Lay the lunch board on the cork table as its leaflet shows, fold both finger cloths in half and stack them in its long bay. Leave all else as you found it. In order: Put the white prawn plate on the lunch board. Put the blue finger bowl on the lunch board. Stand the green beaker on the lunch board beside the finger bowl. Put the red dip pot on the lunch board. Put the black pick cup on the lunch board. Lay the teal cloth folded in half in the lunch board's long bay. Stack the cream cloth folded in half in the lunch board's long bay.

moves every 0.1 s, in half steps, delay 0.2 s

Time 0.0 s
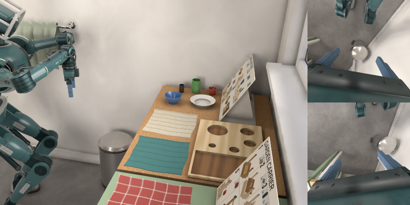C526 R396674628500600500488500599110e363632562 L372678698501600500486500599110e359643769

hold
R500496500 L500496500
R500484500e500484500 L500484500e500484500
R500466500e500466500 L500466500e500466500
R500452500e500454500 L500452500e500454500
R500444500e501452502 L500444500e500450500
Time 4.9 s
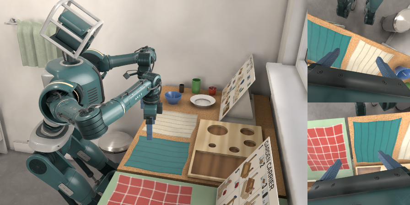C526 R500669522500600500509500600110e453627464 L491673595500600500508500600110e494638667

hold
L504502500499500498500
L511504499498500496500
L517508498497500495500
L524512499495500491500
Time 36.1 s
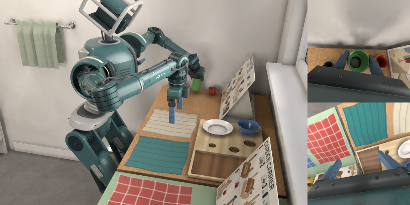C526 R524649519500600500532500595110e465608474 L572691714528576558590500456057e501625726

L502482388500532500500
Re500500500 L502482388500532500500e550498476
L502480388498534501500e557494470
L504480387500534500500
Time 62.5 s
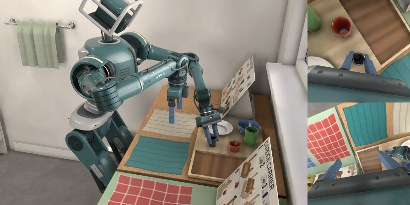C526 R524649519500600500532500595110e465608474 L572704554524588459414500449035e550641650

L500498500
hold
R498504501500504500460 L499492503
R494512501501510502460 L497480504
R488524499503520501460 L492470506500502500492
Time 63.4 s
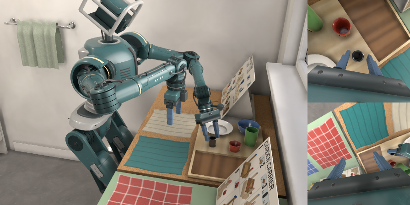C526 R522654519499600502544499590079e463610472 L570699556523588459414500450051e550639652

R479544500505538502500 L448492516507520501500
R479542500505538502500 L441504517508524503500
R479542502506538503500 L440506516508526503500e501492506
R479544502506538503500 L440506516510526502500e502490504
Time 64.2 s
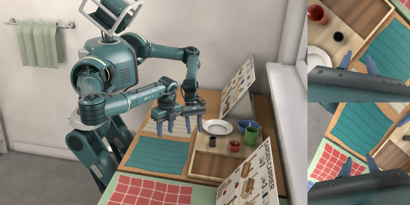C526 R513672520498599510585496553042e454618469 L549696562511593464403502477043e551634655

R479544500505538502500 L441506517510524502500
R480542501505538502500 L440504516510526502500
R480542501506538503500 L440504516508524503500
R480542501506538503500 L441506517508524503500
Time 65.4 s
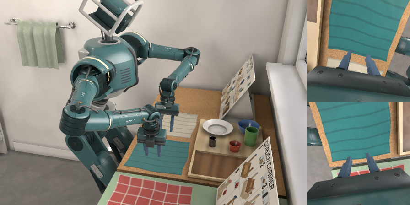C526 R502698520505598520597500477042e439626467 L516699572495598479403500523043e551634649

L500500500
hold
hold
R501514497 L501514497
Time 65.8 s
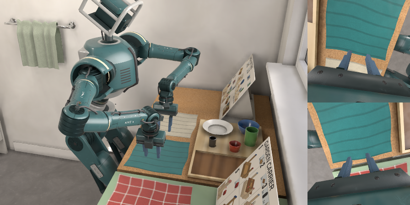C526 R502699520506598520597500474042e439626467 L515699572495598479403500525043e551634649

R502528495 L501530497
R503544492500502500500 L503544496
R504550491 L504550495
R503546494500502500500 L501546497e495518491
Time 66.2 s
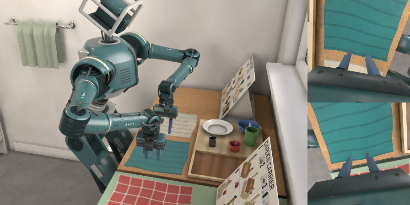C526 R502702519506598520597500474042e439627467 L515703572495598480403500525043e551635649

R502536499 L502538499e496512493
R500528500 L502528499e496512497
R500520500 L500522500
R500512500 L500512500
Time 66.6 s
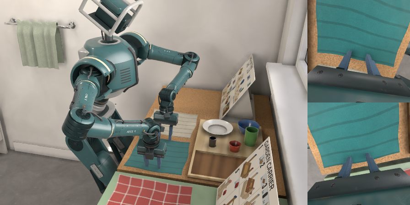C526 R502711518506598520596500473042e442629467 L515712571495598480403500525043e550640648

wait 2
R502504499500500500490 L500508500501500502490
R504504498500500500490 L502506499501500502490
R502504499500500500490 L500506500501500502490
R500504500
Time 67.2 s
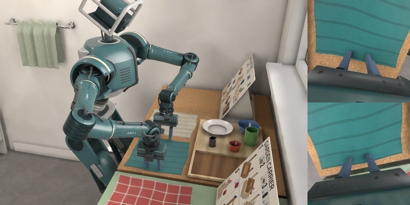C526 R502713518506598520596500473042e443630467 L516713571495598479403500525043e550641648

hold
R500504500502500499490 L496506502501500502490
R500504500502500499490 L496506502501500502490
R502504499500500500490 L496506502501500502490
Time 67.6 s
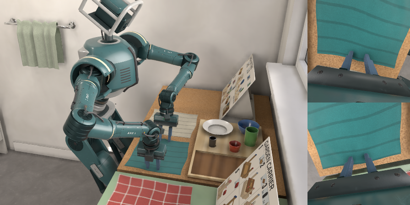C526 R502713518505598520596500473032e443630467 L516713571495598479403500525033e550641648

R502504499500500500490 L498506501501500502490
R501504497500500500490 L498506501501500502490
R499504498500500500493 L496506502501500502492
R499504498500500500495 L496506502501500502493
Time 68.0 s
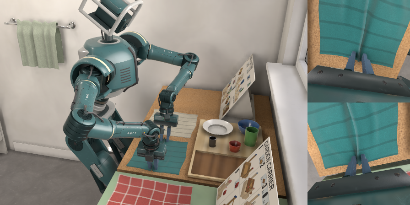C526 R502713518506598520596500473014e443630467 L516713571495598479403500525016e550641648

L498506501501500502495
hold
hold
L498506501500500500500
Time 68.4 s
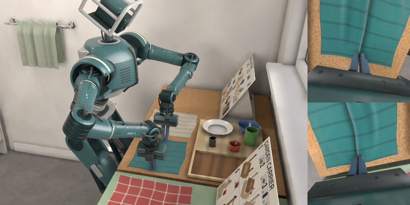C526 R502713518506598520596500473003e442630467 L516713571495598480403500525004e550641648

hold
hold
R503484496 L499486498
R504458495 L502460495
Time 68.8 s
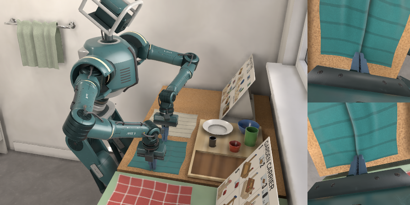C526 R502713518506598520596500473003e442630467 L516713571495598479403500525003e550641648

R506426494 L504426491
R508404494 L507404487
R517394489499498498500 L505394484498496501500
R529398487497492495500 L503398480496490502500
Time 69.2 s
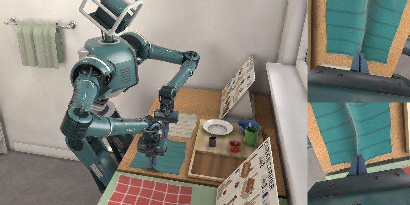C526 R503705518506598520596500473003e440628467 L516705570495598479403500525002e550637647

R551420485495482487500 L500420479491478505500
R569450484495474482500e532482501 L499450480485470506500e500488504
R579472483493472479500 L500472479483466507500e500494509
R581482482491472478500 L501482477483464507500
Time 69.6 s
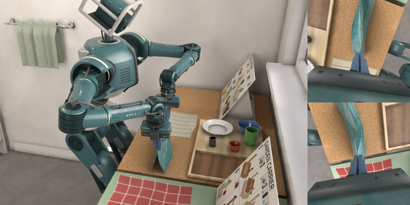C526 R509685515510598519598494479003e439623467 L516685566495597476402499517002e551627647

R582488484489472479500 L505486470483464507500
R585492482487474480500 L511492465481464508500
R590492482484476479500 L520494456481466508500
R594494482482476478500 L524496451484466508500
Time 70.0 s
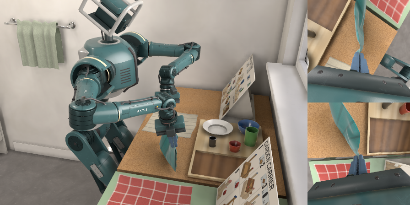C526 R525680512520597516598479500003e448621468 L517680561498593464400495492002e552627648

R596498481480476479500 L529496444484464508500
R598498480478478480500 L534496439483464507500
R601498481475480479500e564492523 L536498436483464507500
R603498482473480478500 L539498432484464508500
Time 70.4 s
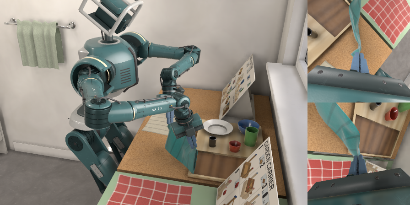C526 R545679508532594509592467521003e459621470 L521679551503588453406487469002e551631645

R603498482473480478500 L541500433482464509500
R603500482474480480500 L544498429481466508500
R608504482473482483500 L551502426482466509500
R611506482469482485500e572506546 L558504422482466509500e483516450
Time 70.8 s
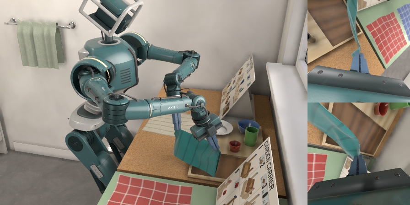C526 R566678504544590498582460541003e473620475 L529678538511583445418476448002e549636638

R611510484467482485500e574508554 L567508417482466509500
R607514484468482487500e572512559 L571510415484470508500
R587528488475486491500 L559520433488476507500
R562540494482490491500 L543530457491482505500
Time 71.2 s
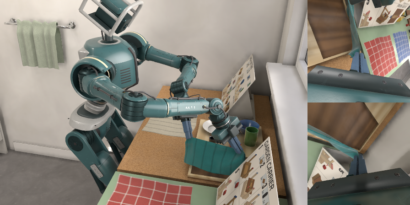C526 R588679500554583486571463559003e487622484 L541679521520576439435464434002e546639628

R536552513492492493500 L525544496496488502500
R519558533499494494500 L514554527504494498500
R514560549503496494500 L511560551505496497500
R514558556505496493500 L511560560508496498500
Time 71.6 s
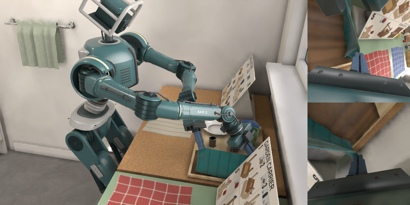C526 R602687499560578481564468570003e497628494 L552685512526574437446457427002e542644621

R513552554505494493500e516526526 L511556560508496498500
R512546553504494495500 L510550553508496498500
R513538545503496496500 L508544550506496499500
R511538542503496496500 L508540545506496499500
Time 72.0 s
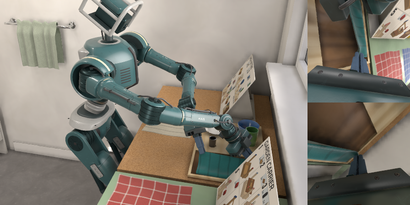C526 R605699510564576485560463571003e500635499 L555697523529576442448462424002e543649630

R509532538503496496500 L507536539504498500500
R507526530503498496500 L506530533504498500500
R506516520 L504516520
L502506508
